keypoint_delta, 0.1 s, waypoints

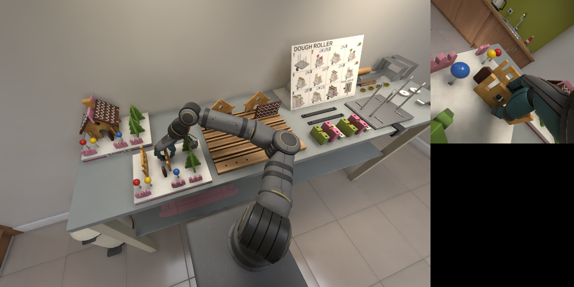R -188 563 374, -6 100 -1, -95 -6 -32, 16, tips 12 25 105, 17 54 105, 3 54 105. Base. Head -18 52. Camera 1468, 0 79 62, 100 0 0

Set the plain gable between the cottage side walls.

R509425512507501502498501499t500499500i500500500m500499500 B500500500 E501499
